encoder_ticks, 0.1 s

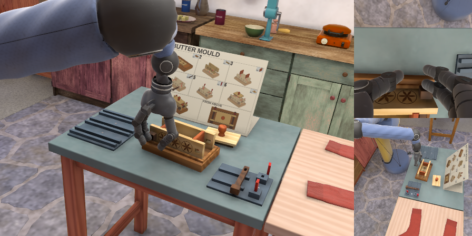R joints 5 110 -15 117 -69 18 38, 506 -653 67, 2 10 -100, 20 97 10, 35, tips 0 -29 176, 15 28 178, -15 29 178. Torso joints 572. Base. Camera -415 -999 652, 85 26 -45, 32 -95 7
2106,3297,1878,3374,1260,2247,2477,35,0,-29,176,15,28,178,-15,29,178,572,0,0,2048

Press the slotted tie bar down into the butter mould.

2121,3313,1876,3369,1250,2267,2467,27,0,-26,176,15,23,178,-15,25,178,572,0,0,2048
